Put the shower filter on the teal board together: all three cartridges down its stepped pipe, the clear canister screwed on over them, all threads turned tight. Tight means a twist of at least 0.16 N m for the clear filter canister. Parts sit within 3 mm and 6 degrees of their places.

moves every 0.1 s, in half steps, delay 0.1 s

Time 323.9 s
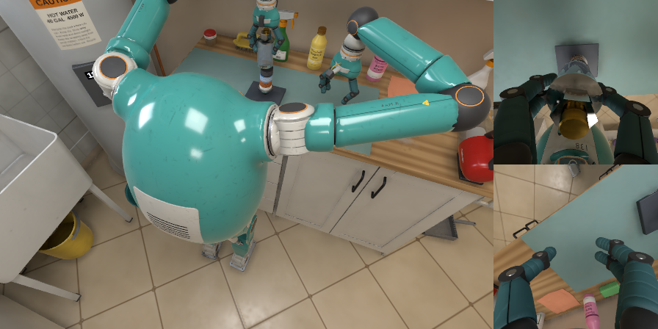C556 R572644417501600506436496576058t500462645i512537647m488537647e604592348 L517635466503600507588501453050t500533645i512466646m488467647e441585469

L502500499
hold
hold
L503508498501500502500
L507516496
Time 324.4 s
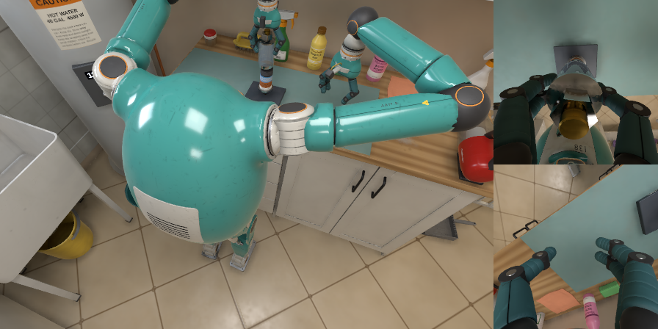C556 R572644417501600506436496576058t500462645i512537647m488537647e604592348 L517635466503600508588501453050t500533645i512466646m488467647e442585469

L507522496501500502500
L503526498
L500532500
L498538501
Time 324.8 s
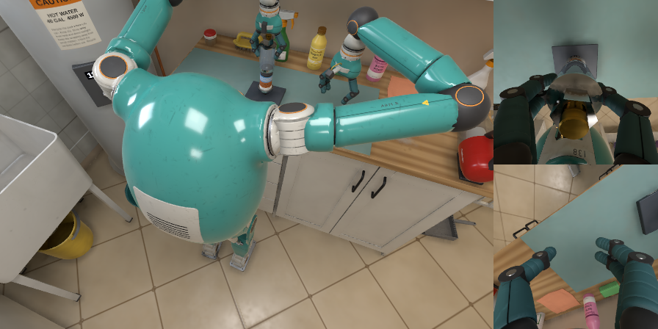C556 R572644417501600506436496576058t500462645i512537647m488537647e604592348 L518641465502600508588502453050t500533645i512466646m488467647e443588470

L500542500e501514504
L501542502
L501542502
L500544500
